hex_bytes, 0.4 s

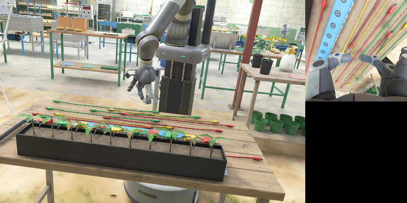R -6 426 1179, 2 100 7, -41 -6 91, 24, tips 0 -25 158, 30 125 157, 0 23 160, -30 125 157. Base. Camera 572, 3 34 94, 100 -9 0

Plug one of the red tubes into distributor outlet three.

7987B197B82969CB6AD7C800800800800800800800800800800800800800800800
